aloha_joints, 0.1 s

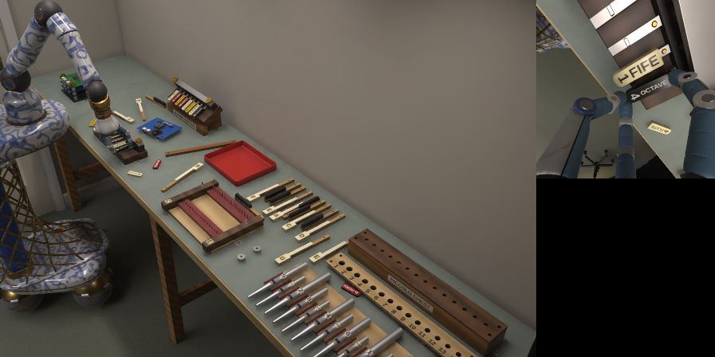R joints 40 33 -26 115 29 34 -28, 275 -371 55, 6 -3 -100, 52 -85 6, 39, tips 0 -8 147, 57 33 148, -7 5 147. Torso joints 579. Base. Camera -274 -2200 1153, 47 67 -57, 81 -58 -2
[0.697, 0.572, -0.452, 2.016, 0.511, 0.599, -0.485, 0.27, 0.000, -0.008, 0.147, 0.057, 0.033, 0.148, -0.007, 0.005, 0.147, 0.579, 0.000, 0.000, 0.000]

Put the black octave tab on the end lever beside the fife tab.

[0.696, 0.572, -0.452, 2.016, 0.511, 0.599, -0.484, 0.35, 0.000, -0.015, 0.146, 0.061, 0.035, 0.148, -0.013, 0.008, 0.147, 0.579, 0.000, 0.000, 0.000]
